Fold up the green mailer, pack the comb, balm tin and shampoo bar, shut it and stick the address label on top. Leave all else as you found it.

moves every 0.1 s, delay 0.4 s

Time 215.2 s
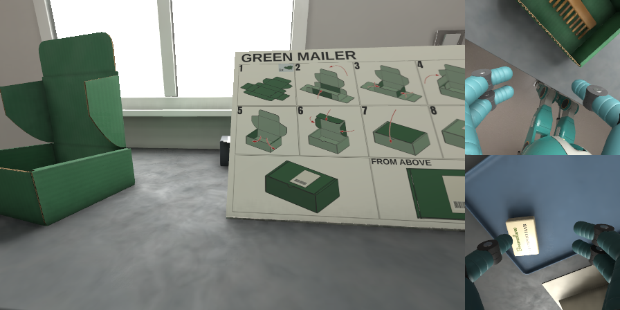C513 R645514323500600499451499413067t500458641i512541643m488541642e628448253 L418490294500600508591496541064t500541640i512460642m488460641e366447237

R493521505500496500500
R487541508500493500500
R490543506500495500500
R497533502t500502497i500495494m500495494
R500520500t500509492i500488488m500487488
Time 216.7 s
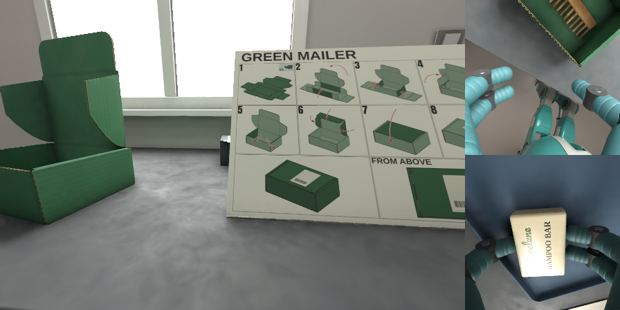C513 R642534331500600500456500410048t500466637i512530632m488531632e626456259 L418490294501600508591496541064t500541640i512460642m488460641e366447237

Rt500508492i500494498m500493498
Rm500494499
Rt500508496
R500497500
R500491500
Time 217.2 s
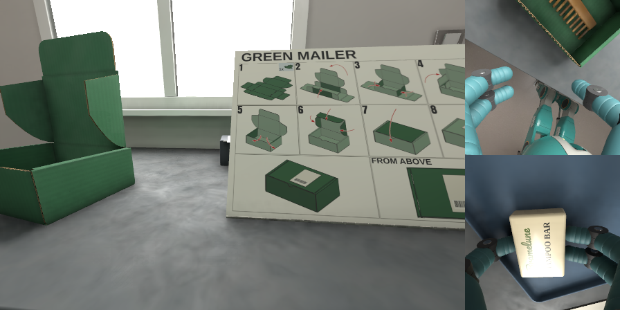C513 R642534330500600500456500410046t500466634i512528631m488528631e626457259 L418490294501600508591496541064t500541640i512460642m488460641e366447237

R499480493
R497466479
R496459466
R495461458500499501500
R494468454499498501500
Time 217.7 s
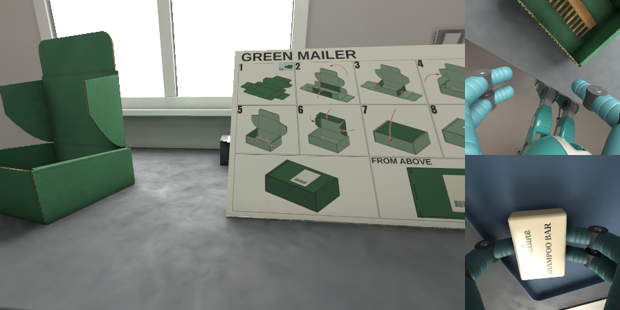C513 R642532330500600500456500410046t500466632i512528631m488529631e627454257 L418490294501600508591496541064t500541640i512460642m488460641e366447237

R494475451499497501500
R491480448499497501500
R488483447499497501500
R478486455499497501500
R462489470
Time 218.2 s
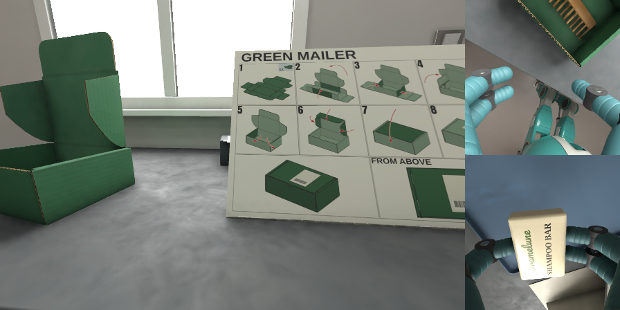C513 R640512309500600501458501409046t500466632i512528631m488529631e636446231 L418490294501600508591496541064t500541640i512460642m488460641e366447237

R449494485499499501500
R444498496499499501500
R455500501
R478500502
hold
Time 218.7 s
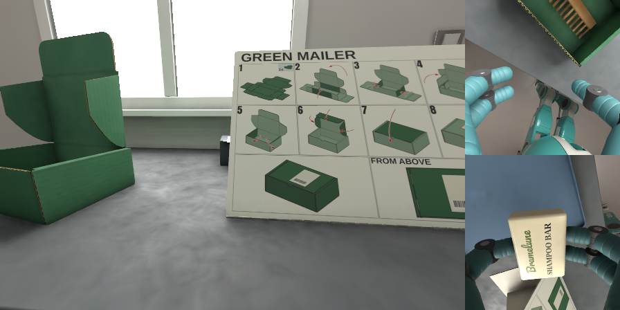C513 R627505287500600501462501408046t500466632i512528631m488529631e638446212 L418490294501600508591496541064t500541640i512460642m488460641e366447237

hold
hold
B500501500
B500503499
B499506499
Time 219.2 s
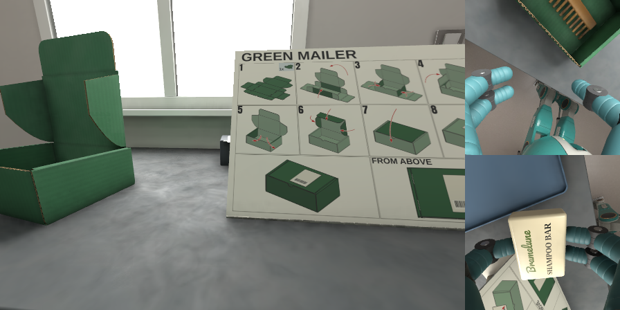C513 R612504286500600500463500407046t500466632i512528631m488529631e638446215 L418490294501600508591496541064t500541640i512460642m488460641e366447237

B498508498
Rt500507498m500493498 B497511498
B497514497
B497517496
B496520496
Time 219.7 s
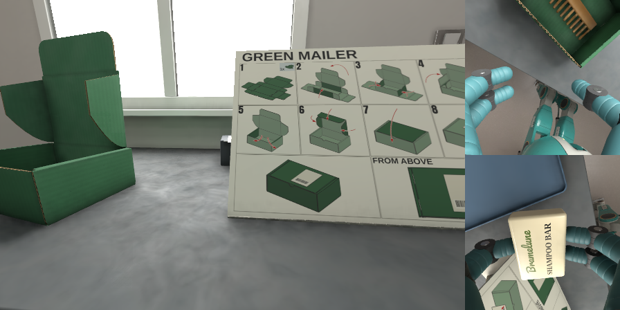C513 R612505286499600500463499407046t500466632i512528631m488529631e637446215 L418490294500600508591496541064t500541640i512460642m488460641e366447237

B496522496
B495524495
B495526494
B495529493
B494531493
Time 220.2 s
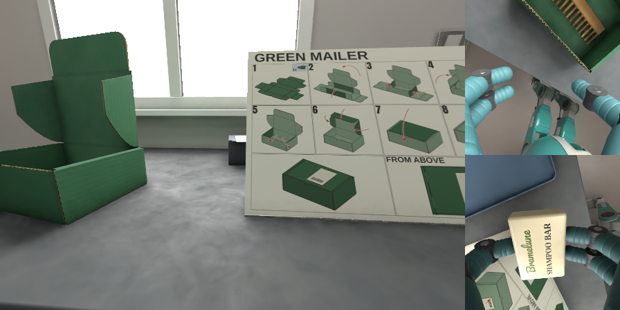C513 R612505286499600500463499407046t500466632i512528631m488528631e637446215 L418490294501600508591496541064t500541640i512460642m488460641e365447237

B493532493
B493533493
B493535493
B493537492
B493538492
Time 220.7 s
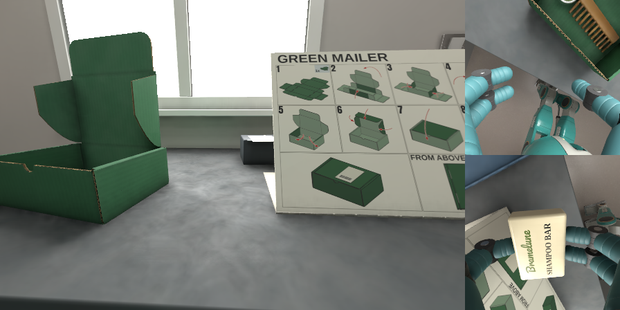C513 R612505286499600500463500407046t500466632i512528631m488528631e636446215 L418490294501600508591496541064t500541640i512460642m488460641e365447237

B493538492
B493538492
B492539491
B492540491
B492540491
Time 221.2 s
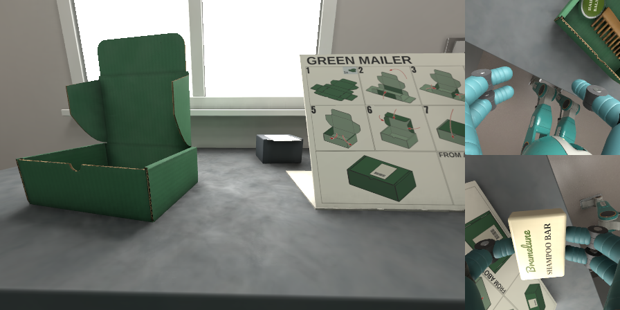C513 R612504286500600500463500407046t500466632i512528631m488528631e636446215 L418490294501600508591496541064t500541640i512460642m488460641e365447238

B493539492
B493538492
B493538492
B493537492
B493536492
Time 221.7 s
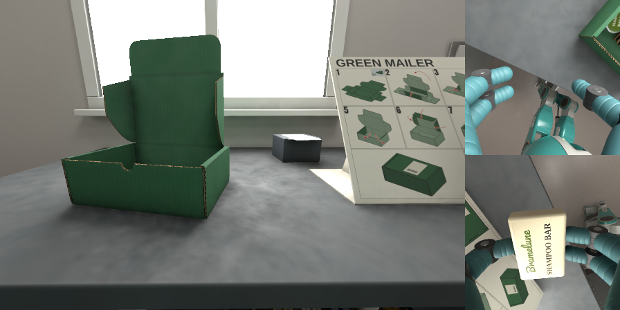C513 R612504286500600500463500407046t500466632i512528631m488528631e636446215 L418490294501600508591496541064t500541640i512460642m488460641e365447238

B493535492
B493533493
B494531493
B494530494
B495528494
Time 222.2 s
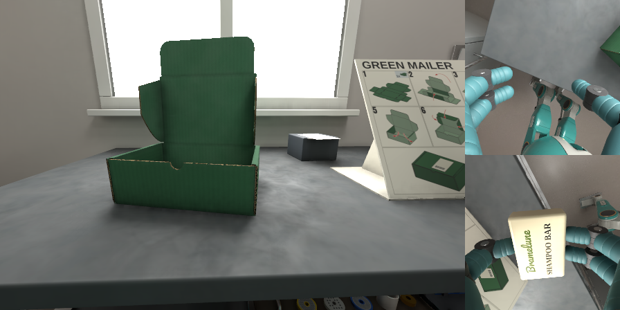C513 R612504286500600500463500407046t500466632i512528631m488528631e636446215 L418490294501600508591496541064t500541640i512460642m488460641e365447238

B495525495
B495523495
B496521495
B497518496
R500500500m500493497 B497515497
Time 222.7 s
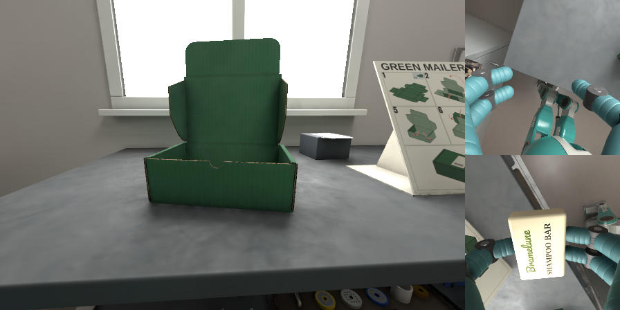C513 R612504286500600500463500407046t500466632i512528631m488528631e637446215 L418490294501600508591496541064t500541640i512460642m488460641e365447237

B497513497
B498510498
B498507498
B499505499
hold
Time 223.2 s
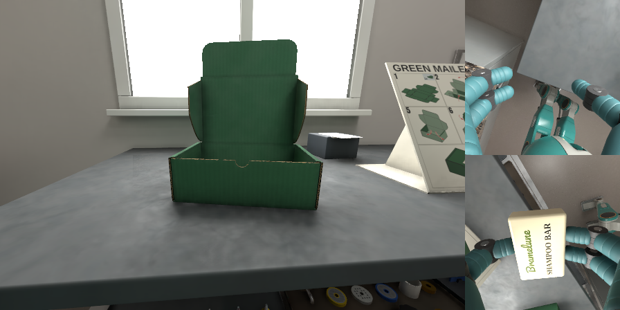C513 R612504286500600500463500407046t500466632i512528631m488528631e638446215 L418490294501600508591496541064t500541640i512460642m488460641e366447237

hold
hold
hold
hold
R495500501
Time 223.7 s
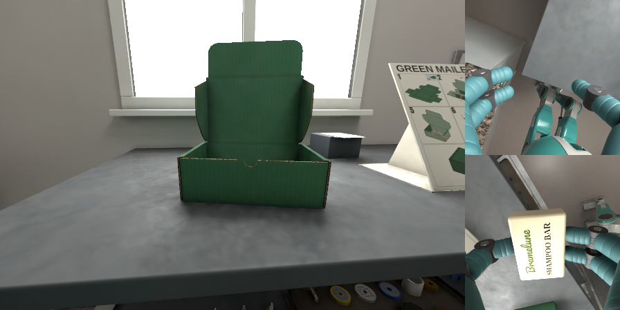C513 R612504286500600500463500407046t500466632i512528631m488528631e638446215 L418490294501600508591496541064t500541640i512460642m488460641e367447237

R474500507500498500500
R452499514500495500500
R441499517500494500500
R439499517500495500500
R439500516500495500500e483491550
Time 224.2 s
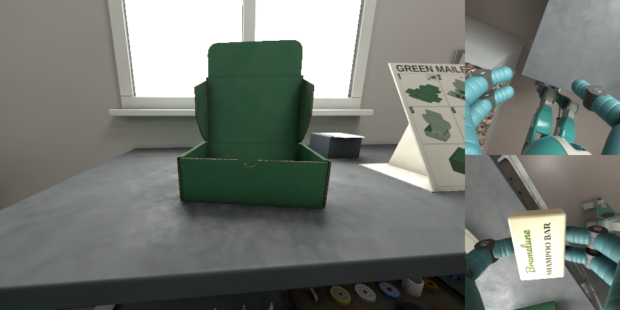C513 R610505287500600500463500407046t500466632i512528631m488528631e638445218 L418490294501600508591496541064t500541640i512460642m488460641e366447237

R440500516500494500500e478490551
R440499516501494501500e474491549
R440499516500494501500e469493549
R439499515500495501500e464494548
R439500515501495500500e460494545
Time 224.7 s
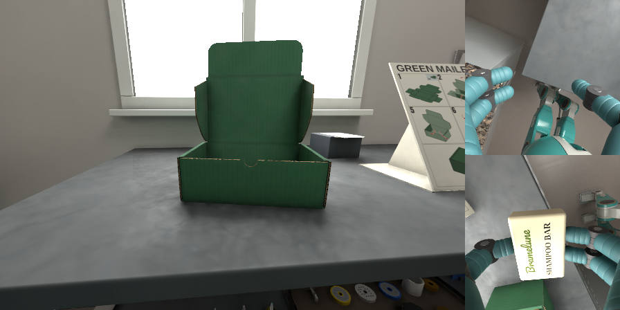C513 R578504295501600499473500404046t500466632i512528631m488528631e630441245 L418490294500600508591496541064t500541640i512460642m488460641e366447237

R440499514501494500500
R440500514500494501500
R440500514500495501500
R442501516501495501500
R449503526e450502524
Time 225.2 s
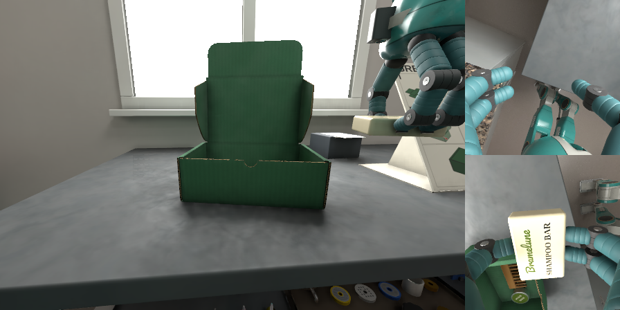C513 R545504303501600500483500401046t500466632i512528631m488528631e609438271 L418490294500600508591496541064t500541640i512460642m488460641e366447237

R460507538
R481514547500500500500
R500524549500501500500
R510539535501501500500
R512551518
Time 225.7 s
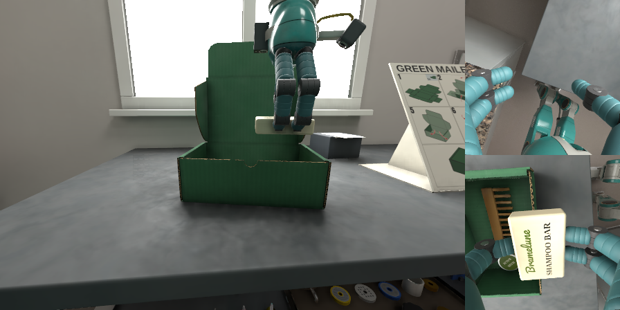C513 R515505314500600500491500400046t500466632i512528631m488528630e582440286 L418490294500600508591496541064t500541640i512460642m488460641e366447238

R509550507
R504540502t500505499i500496499m500495498
R501521500t500502500i500498500m500498500
Rt500499501i500501500m500501500
R501496500t500498503i500502500m500502500
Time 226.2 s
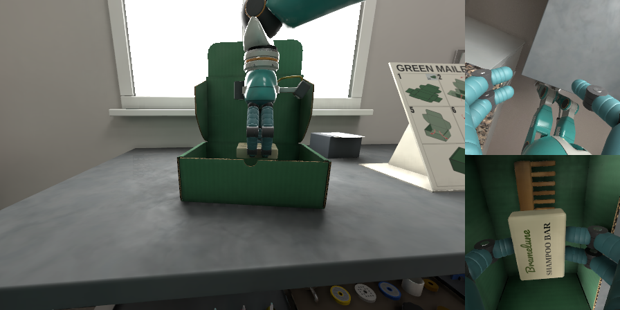C513 R514524331500600499490499400046t500466632i512528631m488528630e576454291 L418490294501600508591496541064t500541640i512460642m488460641e366447237

R501495500t500497504i500504500m500504500
R500496500t500496506i500505502m500504502
Rt500496505i500507507m500507507
Rt500501500i500506507m500506507
Rt500500499
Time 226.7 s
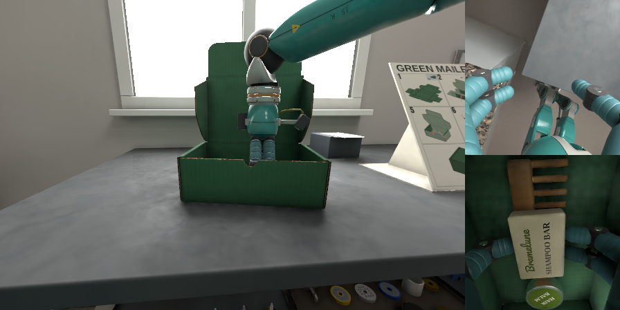C513 R514531332500600500490500400050t500463634i512530631m488530631e576456292 L418490294501600508591496541064t500541640i512460642m488460641e366447237

Rt500502498
R500491500t500501498
R499475500
R498463499t500500499
R496460498
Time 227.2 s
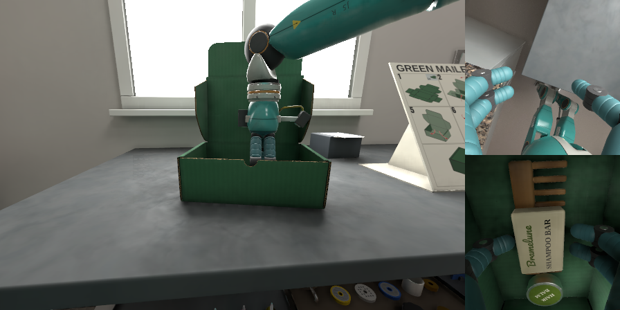C513 R514531331500600500490500400060t500461638i512538638m488538638e576456292 L418490294501600508591496541064t500541640i512460642m488460641e366447237

R492463492e497477495
R488469483
R489479482
R494491490
hold
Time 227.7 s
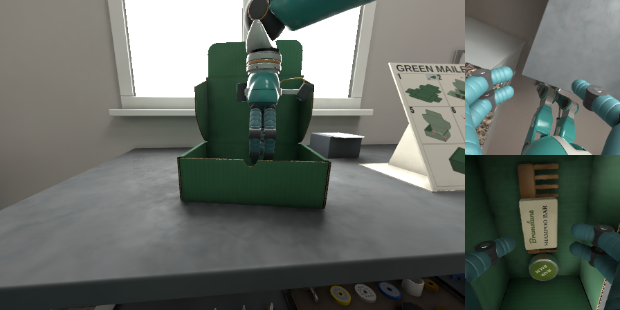C513 R513515331500600500490500400059t500462637i512538638m488538638e576446290 L418490294501600508591496541064t500541640i512460642m488460641e366447237

hold
hold
Rt500498501i500502501m500502501
Rt500489507i500510506m500509506
Rt500476510i500523509m500523509
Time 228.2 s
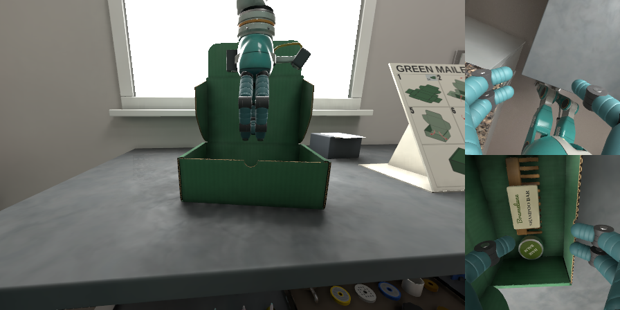C513 R510508325500600500490500400059t500462637i512538638m488538638e576442289 L418490294501600508591496541064t500541640i512460642m488460641e366447237

Rt500470508i500531508m500531508
Rt500475503i500521504m500522504
Ri500511501m500511501
Rt500493499i500506499m500506499
hold
hold
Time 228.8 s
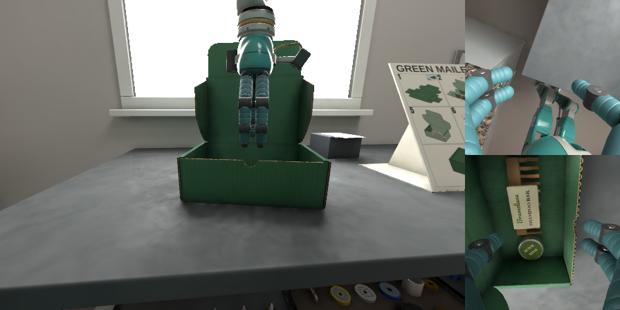C513 R510508325500600500490500400112t500435647i512565648m488564648e576443289 L418490294501600508591496541064t500541640i512460642m488460641e366447237

R499483496502499500500t500509500i500492500m500492500 L516505514498498493500t500508505i500491505m500492505
R498467491505498500500t500512500i500489500m500488500 L531511528496497487500t500515505i500487504m500483505
R498461490506498500500t500511499i500489499 L537513533496496485500t500513504i500484504
R499463490506498499500t500509499i500491499m500490499 L538513533496496484500t500511501m500490501
R498462489506498499500t500507499i500490499m500490499 L537513532495496484500
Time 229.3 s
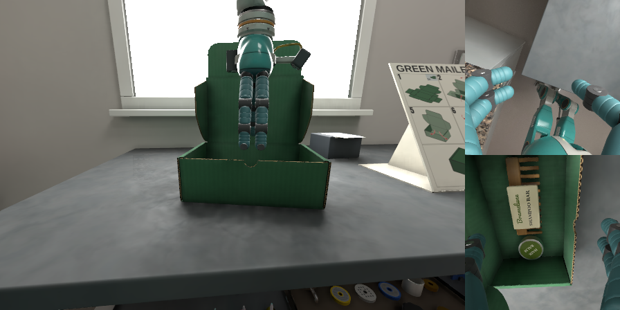C513 R510507325500600500490500400126t500425646i512573647m488573647e576441288 L419490295502600508591495541065t500541640i512460642m488460641e367446239

R497462489506498499500t500506500i500488500m500489500 L537513532495496484500m500498500
R498463490505498499500t500506500i500488500m500488500 L537513534496496483500i500499500
R498463491505498499500t500507500i500487500m500487500 L535513534497497482500
R499462493506499499500t500508500i500488500m500488500 L530512534500500480500e514504525
R499462497506499499500t500508500i500488500m500488500e497479487 L525510533504502478500
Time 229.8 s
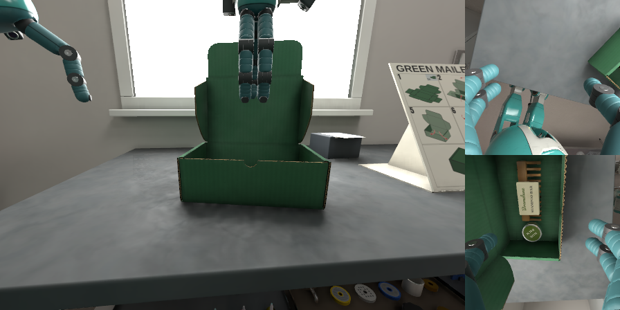C513 R509486319501599512494512401097t500441645i512556646m488555646e578429283 L440497312529596499583475549098t500558645i512443647m488443646e375439257

R500465507505499499500t500509500i500488500m500488500 L518507531508503478500
R502469518505500500500t500509500i500488500m500488500 L512506529511504479500
R503476527504501500500t500509500i500489500m500489500 L509506528512505479500
R504482533504502500500t500510500i500495500m500495500 L509506527513504479500
R504487535503502500500t500512500i500496500m500496500 L508506526514503480500
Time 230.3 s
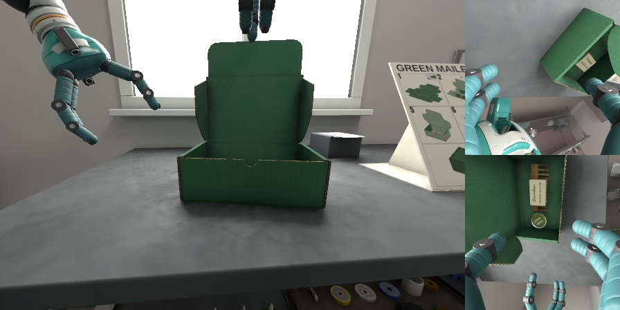C513 R508466316502597523498523403070t500451645i512538647m488538647e577418277 L457503330561579498569448550100t500559645i512442647m488442646e382442270

R505489536503502500500t500512500 L508506525514502481500
R505490537503502500500t500501500i500497500m500497500 L509506525514502480500
R505490537503503500500t500503499i500494499m500495499 L509507525514502480500
R504490536503503500500t500501500i500499500m500499500 L508507526514501481500
R504490534504502500500t500507499i500498499m500497499 L509507526514500481500
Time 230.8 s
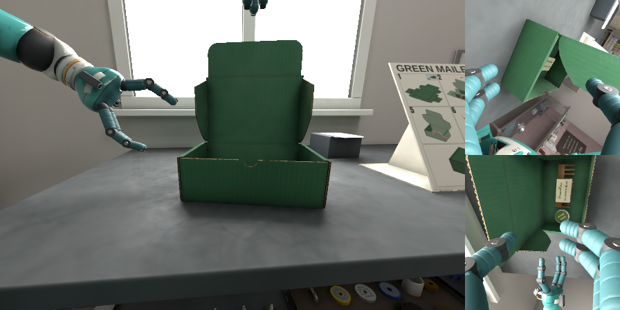C513 R510454333503596529495529405044t500466646i512527647m488527647e569418278 L463505345586550507546416529100t500559645i512442647m488442646e383456276

R503494521t500502500i500502500m500502500 L509507525514499481500
R501498507t500502500i500499500m500499500 L509507523514498482500e524538515
Ri500502501m500503501 L506504514509499489500
L502501505503499496500
Rm500502500
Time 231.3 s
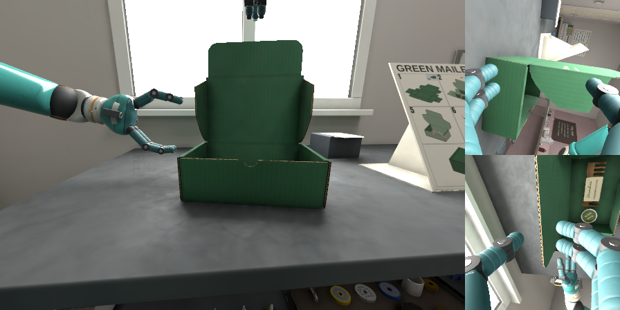C513 R512449352504594533491534406034t500472645i512523646m488523646e557421281 L468508359598514513513401505100t500559645i512442647m488442646e391478285

Rt500501500
R497500501 L503500500500501500500
R481502504 L515500501500506501500
R466504506 L528500501500511501500
R473503505 L534500501500513501500
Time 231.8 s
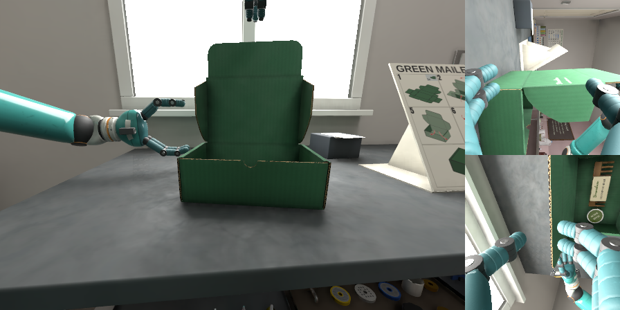C513 R512449352504594534491534407035t500473645i512525647m488525647e557421281 L470510364599498515499400494100t500559645i512442647m488442646e395484287

L534500499500513501500
L535500496500512501500
R501502500 L533500494500511501500
R497513500 L522500492500509500500
R495524500 L510500491500505500500
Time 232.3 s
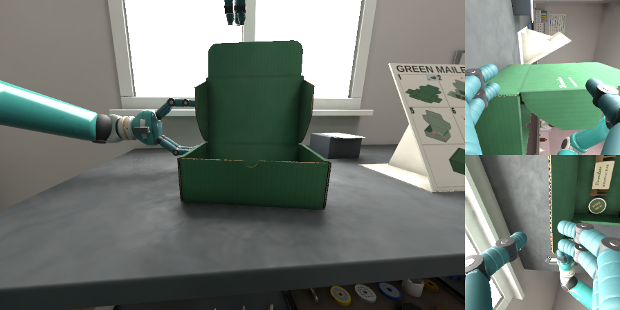C513 R501450354504594534491534406035t500474645i512525647m488526646e543424280 L482509364600499499499400494100t500559645i512442647m488442646e411486296

R494529501 L503500494500502500500
R494528500
R497517500
R500506500
Lm500500501
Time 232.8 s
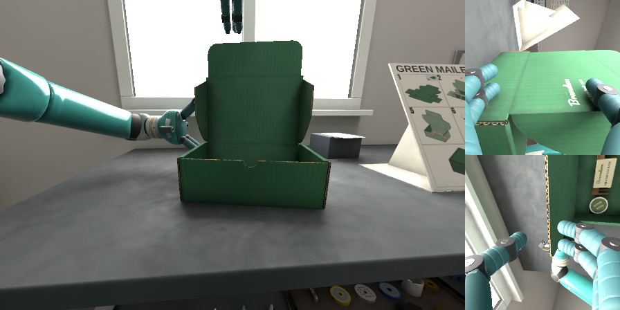C513 R500457354504594534491534407035t500474645i512525647m488526646e548426283 L494510360599500483499400495100t500559645i512442647m488442646e421487299

Rt500503500i500495500m500496500 L500500500
Rt500504500
Ri500494499m500496500
Rt500504500i500494499m500496500
Rt500504500i500495500m500496500
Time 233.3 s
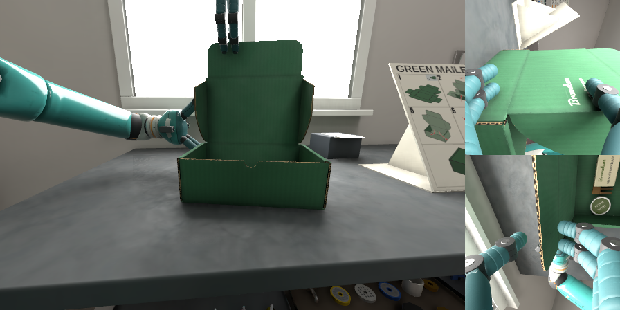C513 R499463354504594534491534407035t500474645i512525647m488526646e549428284 L494509359599500483499400494100t500559645i512442647m488442647e421487300

Rt500504500i500496500m500496500
Rt500504500i500496500m500496500
Rt500504500i500495500m500496500 Lm500500499
Rt500504500m500496500
Rt500504500i500496500m500496500
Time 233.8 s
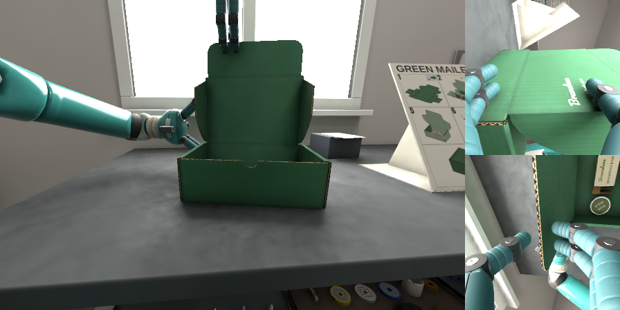C513 R499463354503594534491534406022t500480645i512517646m488520646e549428284 L494510359599500483499400494100t500559645i512442647m488442647e421487300

Rt500504500i500495500m500496500
Rt500504500i500495500m500496500
Rt500504500i500495500m500496500
Rt500504500i500500499m500496500
Rt500504500m500495500
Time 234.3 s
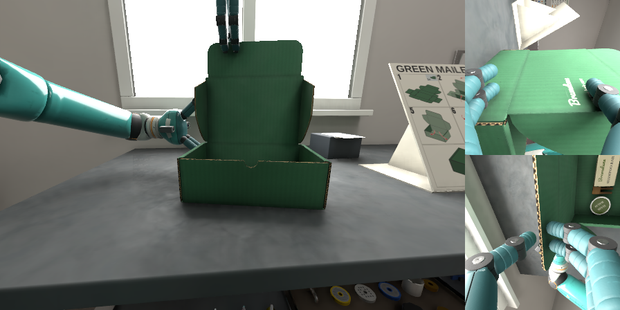C513 R499463354503594534491534406011t500485645i512512646m488514646e549428284 L494509359599500483499400494100t500559645i512442647m488442646e421487300

Rt500499500i500500499m500495500
Rt500504499i500496499m500497499
R500500500t500514493i500488496m500489495
Rt500525486i500481491m500483490
Rt500526484i500480490m500480489 Lt500500501
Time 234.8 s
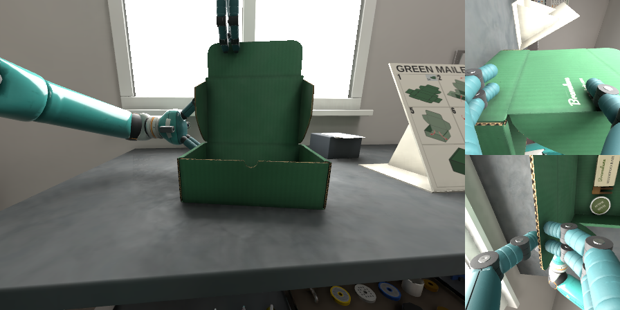C513 R499463354503594534491534406004t500489646i512510646m488509647e549428284 L494509359599500483499400494100t500559645i512442647m488442646e421487300

Rt500526484i500480490m500480489
L500500500
Rt500525485
hold
hold
hold
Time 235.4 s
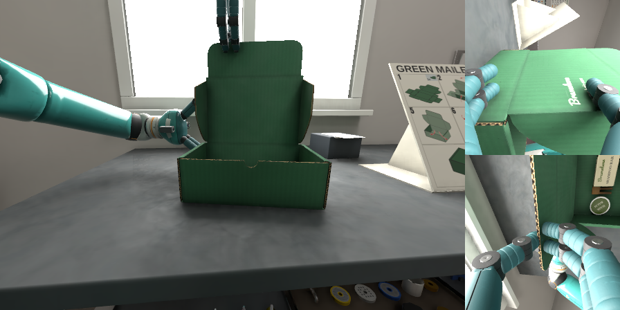C513 R499463354503594534491534406000t500492645i512507645m488507646e549428284 L494509360599500483499400495100t500559646i512442647m488442646e421487300

Lt500500499
R500499499
R498499491503500500500 L500500497502501500500
R497500482506500499500 L500500495504501500500
R497501475509500499500 L500500494506501500500
R497503473511500499500 L499500494509502499500m500500501
R496506471512500499500e523484489 L499501495510503499500
R496509470513500499500 L499502495510503500500
R496510472514500498500 L500501496509502500500e498496500
